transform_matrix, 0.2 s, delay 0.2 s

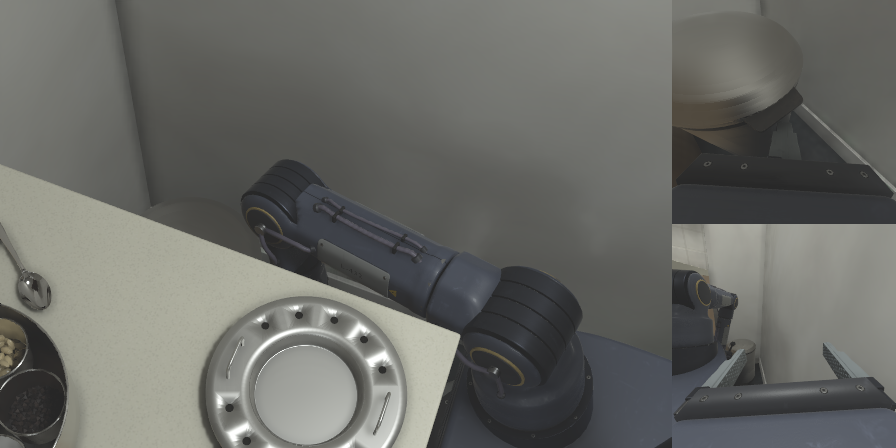R 268 -87 791, 33 94 -7, 93 -31 21, 110. L 195 553 324, 52 56 -64, 72 -70 -2, 0. Camera -409 355 1746, 48 9 -87, 34 -94 10
right matrix: -0.179 0.926 0.332 0.268 0.136 -0.311 0.941 -0.087 0.974 0.213 -0.071 0.791; gripper: 0.110
left matrix: 0.458 0.717 0.525 0.195 0.454 -0.696 0.556 0.553 0.764 -0.017 -0.645 0.324; gripper: 0.000

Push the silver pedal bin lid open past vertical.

right matrix: -0.179 0.926 0.332 0.268 0.136 -0.311 0.941 -0.087 0.974 0.214 -0.070 0.791
left matrix: 0.459 0.717 0.524 0.195 0.454 -0.697 0.555 0.555 0.763 -0.017 -0.646 0.356
